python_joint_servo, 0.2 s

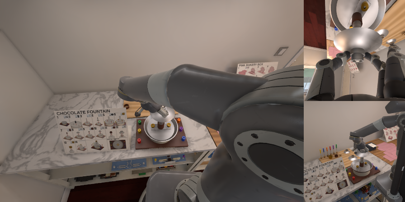R joints -35 0 7 122 -63 82 4, 446 116 288, 33 -51 -79, 85 52 2, 40, tips 0 -23 176, 30 106 172, 0 40 178, -30 94 176. Torso joints 771. Base. Camera 21 160 782, 70 3 -71, 4 -100 0
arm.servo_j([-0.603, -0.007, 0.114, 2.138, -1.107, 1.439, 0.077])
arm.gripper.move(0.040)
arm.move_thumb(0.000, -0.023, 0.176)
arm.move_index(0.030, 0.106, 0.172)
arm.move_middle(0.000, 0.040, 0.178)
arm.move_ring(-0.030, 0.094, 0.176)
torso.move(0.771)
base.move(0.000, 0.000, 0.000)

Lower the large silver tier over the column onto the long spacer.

arm.servo_j([-0.600, 0.035, 0.116, 2.188, -1.104, 1.349, 0.176])
arm.gripper.move(0.025)
arm.move_thumb(0.000, -0.009, 0.171)
arm.move_index(0.030, 0.108, 0.171)
arm.move_middle(0.000, 0.016, 0.172)
